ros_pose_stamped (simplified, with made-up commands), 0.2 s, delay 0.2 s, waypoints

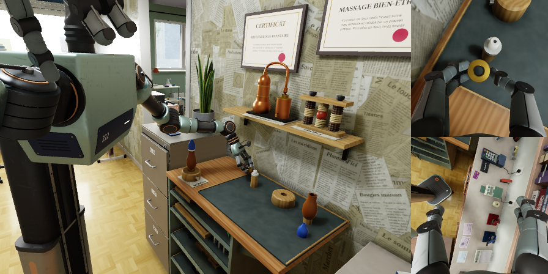R 249 -365 1497, 42 10 -90, 78 -54 30, 126, tips 0 -75 146, 12 74 147, -12 74 147. L 563 539 945, 49 -27 -83, -48 -88 0, 32, tips 0 25 145, 12 -25 147, -12 -24 146. Base. Camera 396 -608 1497, -5 95 -32, 100 6 4
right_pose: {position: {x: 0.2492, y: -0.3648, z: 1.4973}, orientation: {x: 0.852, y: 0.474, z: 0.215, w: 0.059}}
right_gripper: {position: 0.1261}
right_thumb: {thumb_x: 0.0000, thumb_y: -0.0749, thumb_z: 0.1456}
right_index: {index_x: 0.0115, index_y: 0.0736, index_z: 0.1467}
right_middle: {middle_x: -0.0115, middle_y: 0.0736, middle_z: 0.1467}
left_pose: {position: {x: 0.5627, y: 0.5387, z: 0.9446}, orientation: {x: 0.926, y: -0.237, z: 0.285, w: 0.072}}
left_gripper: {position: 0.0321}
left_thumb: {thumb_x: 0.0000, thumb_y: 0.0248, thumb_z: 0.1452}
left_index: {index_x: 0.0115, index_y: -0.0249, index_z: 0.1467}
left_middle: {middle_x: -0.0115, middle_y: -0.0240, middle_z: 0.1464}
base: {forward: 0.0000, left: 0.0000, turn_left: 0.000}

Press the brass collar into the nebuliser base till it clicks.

right_pose: {position: {x: 0.2482, y: -0.3657, z: 1.4965}, orientation: {x: 0.852, y: 0.474, z: 0.215, w: 0.059}}
left_pose: {position: {x: 0.5722, y: 0.4684, z: 0.9975}, orientation: {x: 0.928, y: -0.174, z: 0.321, w: 0.068}}
left_gripper: {position: 0.0172}
left_thumb: {thumb_x: 0.0000, thumb_y: 0.0130, thumb_z: 0.1416}
left_index: {index_x: 0.0115, index_y: -0.0151, index_z: 0.1444}
left_middle: {middle_x: -0.0115, middle_y: -0.0152, middle_z: 0.1443}
base: {forward: 0.0003, left: -0.0002, turn_left: -0.001}
